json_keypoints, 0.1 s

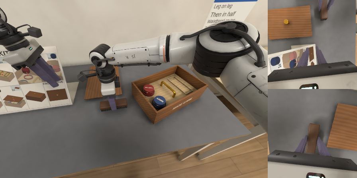R 458 102 49, 0 0 -100, 98 18 0, 43. L 501 356 159, 4 -17 -98, -97 -24 0, 30. Base. Head 0 46. Camera 151 0 473, 69 0 -72, 0 -100 0
{"right": {"points": [457.3, 102.1, 168.8, 426.5, 96.5, 48.7, 488.5, 108.0, 48.8]}, "left": {"points": [496.1, 376.5, 276.9, 476.4, 349.9, 158.8, 525.3, 362.2, 158.7]}, "base": [0.0, 0.0, 0.000], "head": [0.000, 0.804]}

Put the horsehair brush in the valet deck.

{"right": {"points": [458.3, 100.1, 218.8, 432.3, 95.6, 98.7, 484.7, 104.8, 98.8]}, "left": {"points": [495.9, 376.5, 277.0, 476.3, 349.9, 159.0, 525.1, 362.2, 158.8]}}
